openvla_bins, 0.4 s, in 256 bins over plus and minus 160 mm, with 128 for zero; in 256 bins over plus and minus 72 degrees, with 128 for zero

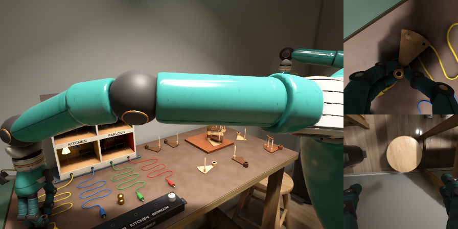R 624 -99 1081, 2 96 28, -84 17 -51, 126, tips 0 -75 146, 12 74 147, -12 74 147. L -330 261 487, 2 96 28, -1 -28 96, 8, tips 0 13 145, 12 -12 146, -12 -13 146. Base. Camera 1183, -2 -96 -29

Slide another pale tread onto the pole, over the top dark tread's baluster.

128 128 128 128 128 128 255 128 128 128 128 128 128 128 128 128 136 71 120 128 134 130 0 128 128 128 128 128 128 128 128 128 128 128 128
